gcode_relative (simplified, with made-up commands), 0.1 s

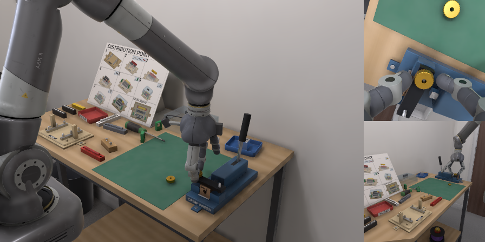R 479 -157 88, 0 0 -100, 90 43 0, 32, tips 0 -29 175, 30 116 164, 0 27 178, -30 114 166. Camera -176 -710 637, 66 62 -42, 68 -73 0

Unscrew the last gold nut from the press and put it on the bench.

G91 G1 X0.0 Y0.0 Z0.0 A0.0 B0.0 C-11.2 S32.8
M100 (index) 0.0 1.4 -0.6
M100 (ring) 0.0 1.6 -1.5
